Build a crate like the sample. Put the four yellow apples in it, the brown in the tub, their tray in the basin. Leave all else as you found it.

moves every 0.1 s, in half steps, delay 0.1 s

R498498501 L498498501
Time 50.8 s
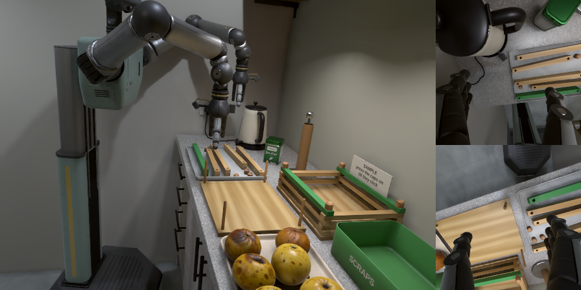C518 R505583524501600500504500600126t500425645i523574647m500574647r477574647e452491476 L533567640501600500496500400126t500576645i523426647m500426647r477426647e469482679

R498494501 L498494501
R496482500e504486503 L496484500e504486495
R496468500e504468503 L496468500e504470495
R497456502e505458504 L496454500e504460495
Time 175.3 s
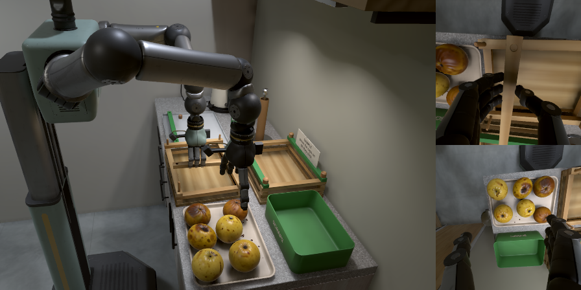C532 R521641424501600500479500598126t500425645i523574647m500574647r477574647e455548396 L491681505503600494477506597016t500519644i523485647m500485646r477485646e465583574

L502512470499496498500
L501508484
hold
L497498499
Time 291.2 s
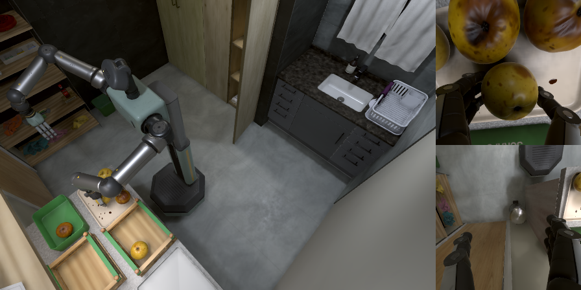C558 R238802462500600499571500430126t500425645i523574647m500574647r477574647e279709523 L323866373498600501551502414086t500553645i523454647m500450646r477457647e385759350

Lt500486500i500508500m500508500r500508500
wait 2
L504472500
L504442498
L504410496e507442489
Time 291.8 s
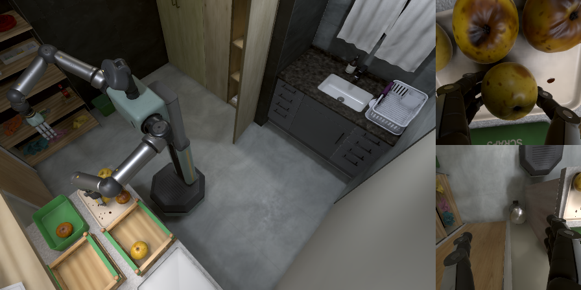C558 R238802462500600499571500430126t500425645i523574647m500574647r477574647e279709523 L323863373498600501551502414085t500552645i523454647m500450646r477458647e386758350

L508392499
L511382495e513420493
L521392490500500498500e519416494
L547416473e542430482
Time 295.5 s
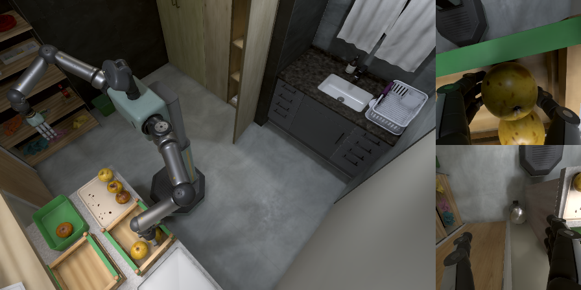C558 R239802462500600499571500430126t500425645i523574647m500574647r477574647e279709522 L414863315500600501551501414085t500553645i523454647m500451646r477458647e472750339

hold
L500498502t500489501i500506500m500506501r500505500
L502496502t500496500i500502500m500502500r500502500
L502492502t500501500i500499500m500499500r500499500
hold
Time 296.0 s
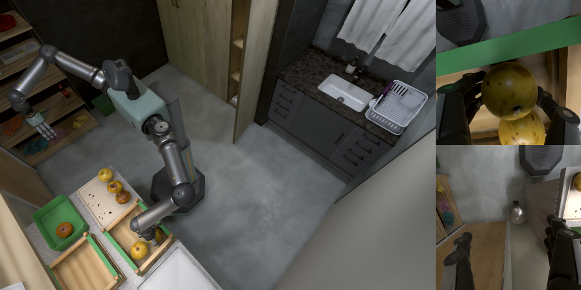C558 R239802462500600499571500430126t500425645i523574647m500574647r477574647e279710522 L414863315500600501551501414086t500553645i523454647m500450646r477457647e472750339

Lt500501500i500499500m500499500r500499500
Li500499500m500499500r500499500
L502494502t500502500i500497500m500497500r500497500
L502478502t500505500i500492500m500494500r500491500
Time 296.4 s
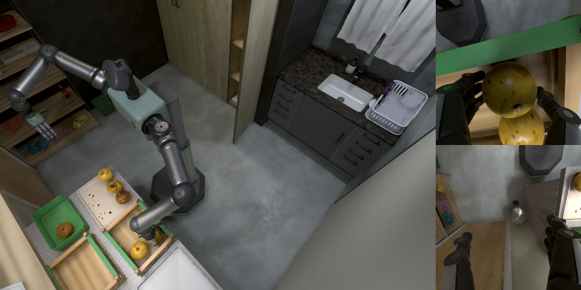C558 R239802462500600499571500430126t500425645i523574647m500574647r477574647e279709522 L414862315500600501551501414089t500555645i523453647m500449646r477456647e472750339

L502456502t500509500i500489500m500491500r500485500
L495430508t500509500i500489500m500490500r500485500
L486414517500502500500t500505500m500494500
L466424537500510500500m500498500
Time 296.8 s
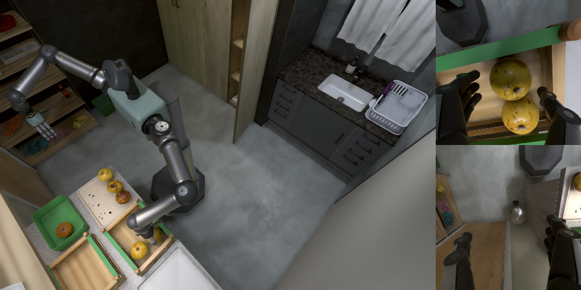C558 R239802462500600499571500430126t500425645i523574647m500574647r477574647e279710522 L413851316499600501551501414106t500563645i523441647m500439647r477441647e475748340

L446448556500520500500e467478486
L434478567500524498500m500501500e448480476
L428498573502524500500e436488475
L427508577502524500500e424496476
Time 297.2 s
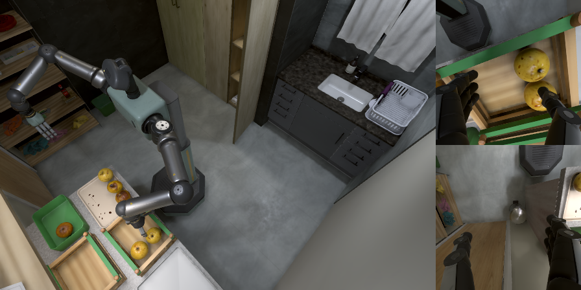C558 R239802462499600499571500430126t500425645i523574647m500574647r477574647e278709522 L403841326500600500540501408107t500563645i523440647m500438647r477439647e470744338

L429508577500524500500e420496477
L429506577500524500500
L429508575502524500500
L427508575502524502500t500499500
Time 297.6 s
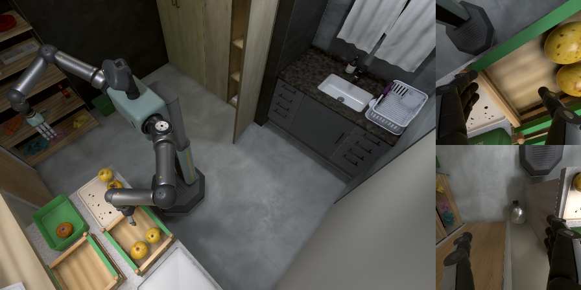C558 R239802462500600499571500430126t500425645i523574647m500574647r477574647e279709522 L384844344500600501521501402107t500563645i523440647m500439647r477439647e453743334

L427508575502522502500
L427508575500524500500e393500500
L428508573500524500500e390500508
L430506573500524502500e398504515
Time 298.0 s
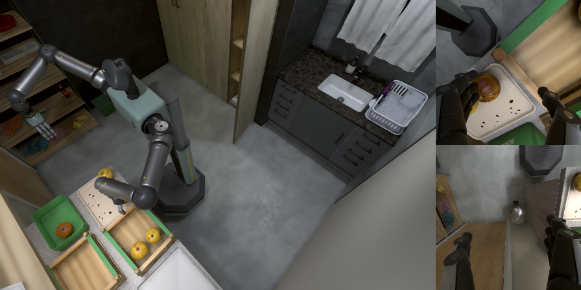C558 R239802462500600499571500430126t500425645i523574647m500574647r477574647e279709522 L368846361500600501502501400106t500563645i523440647m500439647r477439647e431744332

L430506573502522502500e401506521
L432508573502518500500
L432508571500512500500
L434508569500508502500
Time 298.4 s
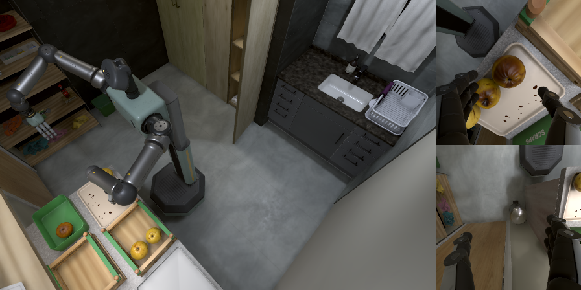C558 R238802462500600499571500430126t500425645i523574647m500574647r477574647e278709522 L351848377501600502487502401106t500563645i523439647m500439647r477439647e409745337

L439506564500504502500
L448506555
L461508542
L479506526
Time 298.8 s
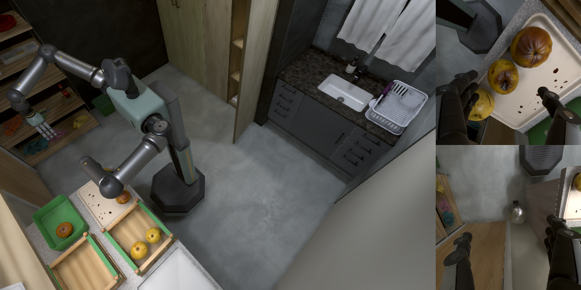C558 R238803462500600499571500430126t500425645i523574647m500574647r477574647e278709522 L338850390500600501485501401106t500562645i523439647m500439647r477439647e391748346

L491504513
L498502504
L502500500
hold
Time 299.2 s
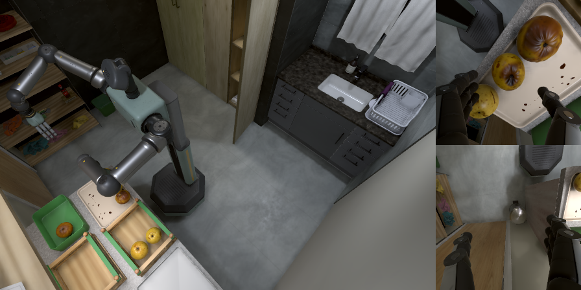C558 R238802462500600499571500430126t500425645i523574647m500574647r477574647e279709522 L335851392500600501485501401106t500562645i523439647m500439647r477439647e387750348

hold
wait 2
L504498498
L506498499
L506500499
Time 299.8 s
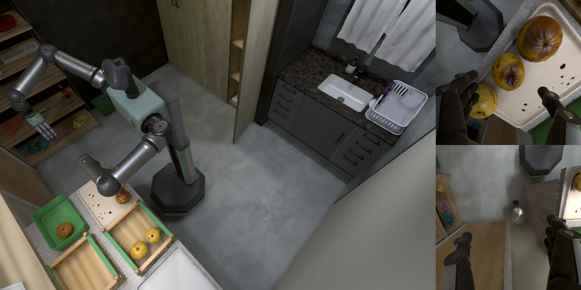C558 R238802462500600499571500430126t500425645i523574647m500574647r477574647e279709522 L336851392500600502485501401106t500562645i523439647m500439647r477439647e387750348

hold
hold
hold
L502498500500502500500
hold
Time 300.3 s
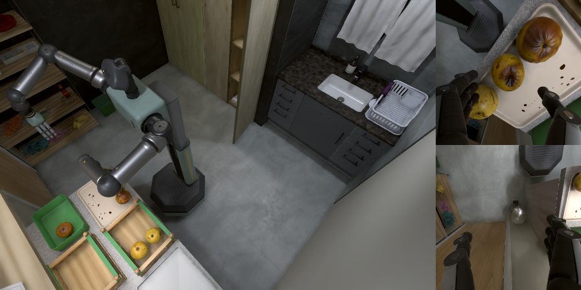C558 R238802462500600499571500430126t500425645i523574647m500574647r477574647e279709522 L336851392500600502485501401106t500562645i523439647m500439647r477439647e387750348

L504498500
hold
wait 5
L508516501t500497500i500503500m500504500r500502500
L512536501500498500500t500495500i500504500m500505500r500504500e496518504
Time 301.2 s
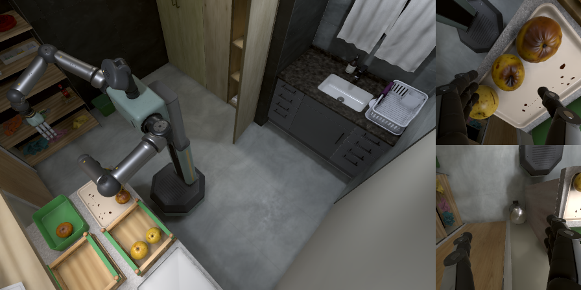C558 R238802462500600499571500430126t500425645i523574647m500574647r477574647e279709522 L336851392500600502484502401106t500562645i523439647m500439647r477439647e387750348

L514550502i500504500m500505500
L510552501i500504500m500505500r500504500
L508550503t500498500i500504500m500505500r500504500
L504538500t500498500i500504500m500505500r500504500
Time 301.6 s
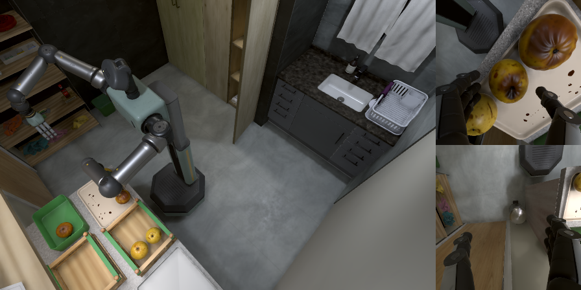C558 R238802462500600499571500430126t500425645i523574647m500574647r477574647e279709522 L338861392500600502485502401097t500558645i523443647m500444646r477443647e387755349

L504524500t500497500i500504500m500505500r500504500
L504512500t500497500i500505500m500505500r500504500
Lt500496500m500505500r500504500
Lt500496500i500505500m500505500r500504500
